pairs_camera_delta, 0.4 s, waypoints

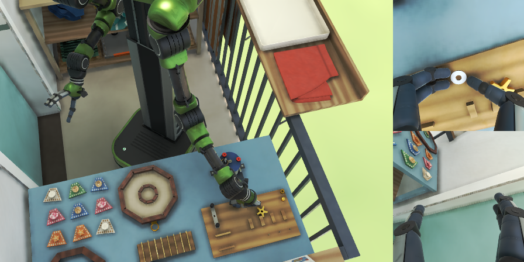R -602 -85 1644, -45 85 -28, -27 -43 -86, 126, tips 0 -75 146, 12 74 147, -12 74 147. L 216 337 1704, 2 46 89, 99 12 -8, 27, tips 0 22 130, 12 -21 130, -12 -22 130. Base. Camera 1674, 3 -45 -89

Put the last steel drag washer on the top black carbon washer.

R: position x=+1 y=+0 z=-1 rotation rx=-0.5 ry=-0.1 rz=+0.1 thumb thumb_x=+0 thumb_y=+0 thumb_z=+0 index index_x=+0 index_y=+0 index_z=+0 middle middle_x=+0 middle_y=+0 middle_z=+0 | L: position x=+0 y=+0 z=+1 rotation rx=+0.1 ry=+0.0 rz=+0.0 grip=-8 thumb thumb_x=+0 thumb_y=-5 thumb_z=+0 index index_x=+0 index_y=+5 index_z=+0 middle middle_x=+0 middle_y=+5 middle_z=+0 | base forward=+0 left=+0 turn_left=+0.0
